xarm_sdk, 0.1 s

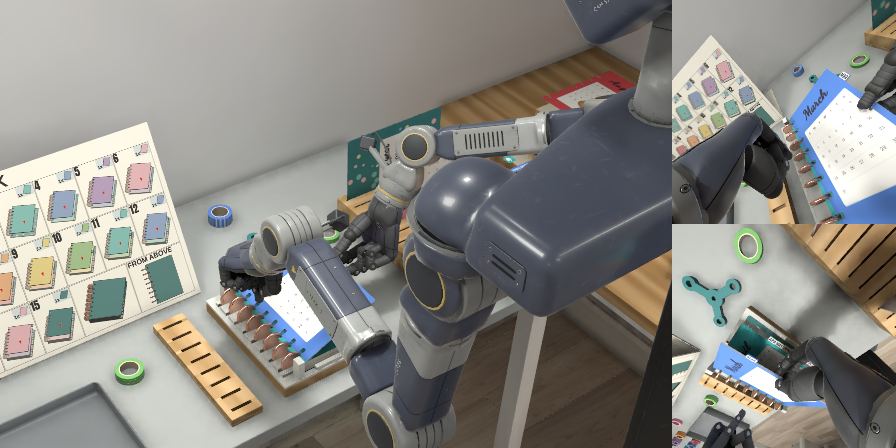R 538 33 904, 0 94 -34, -3 -34 -94, 0, tips 15 42 124, 24 53 125, 7 54 125, -10 43 56, -22 42 51. L 536 177 907, 0 0 -100, -100 1 0, 0, tips 21 -44 80, 17 -48 124, 6 -44 75, -10 -40 66, -22 -38 60. Base. Camera -526 851 2049, 62 -48 -62, -59 -81 3
right.set_servo_cartesian([537.8, 32.6, 903.5, -110.2, 1.4, -0.7])
right.set_gripper_position(0)
right.move_thumb(14.5, 42.0, 124.5)
right.move_index(24.0, 53.5, 125.3)
right.move_middle(6.6, 54.1, 125.0)
right.move_ring(-10.4, 42.6, 55.7)
right.move_little(-21.9, 41.7, 50.7)
left.set_servo_cartesian([536.3, 176.7, 907.1, 179.9, -0.1, -90.3])
left.set_gripper_position(0)
left.move_thumb(20.9, -44.0, 80.2)
left.move_index(17.2, -47.7, 124.5)
left.move_middle(6.1, -43.8, 74.5)
left.move_ring(-10.1, -40.4, 66.3)
left.move_little(-22.1, -38.5, 59.9)
base.move(0.0, 0.0, 0.0)

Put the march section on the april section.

right.set_servo_cartesian([541.0, 32.8, 903.8, -110.2, 1.4, -0.7])
right.move_thumb(17.7, 62.0, 115.8)
right.move_index(21.6, 44.1, 121.6)
right.move_middle(5.5, 44.3, 120.1)
right.move_ring(-10.6, 42.9, 55.4)
right.move_little(-21.5, 41.7, 50.6)
left.set_servo_cartesian([536.4, 176.9, 907.0, 179.9, -0.1, -90.3])
left.move_thumb(20.9, -44.1, 79.9)
left.move_index(17.0, -47.3, 124.7)
left.move_middle(6.1, -43.6, 74.8)
left.move_ring(-10.3, -40.7, 66.4)
left.move_little(-21.8, -39.3, 59.7)
base.move(0.1, 0.1, 0.0)
